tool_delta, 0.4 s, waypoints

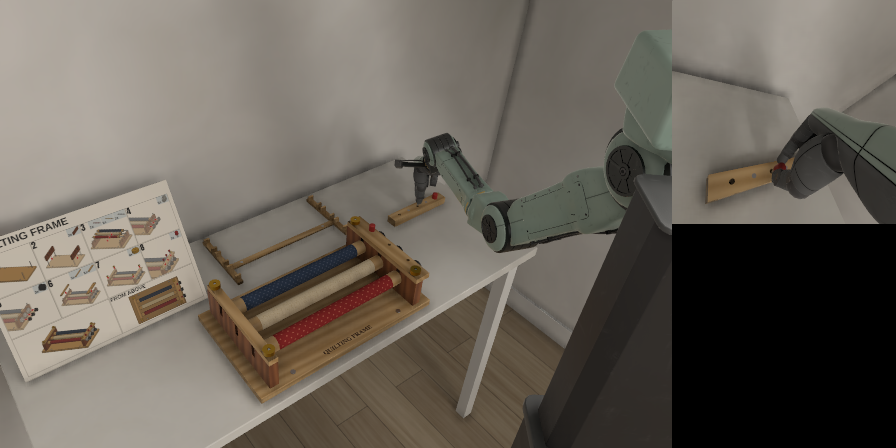R 276 986 1355, 0 100 1, 8 -1 100, 2, tips 19 40 148, 22 68 150, 8 53 82, -13 49 73. Base. Camera 1871, 2 63 78, 100 -4 0

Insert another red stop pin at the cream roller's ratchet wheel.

R521438458500500500499t501514495i502484494m500500496r500501496
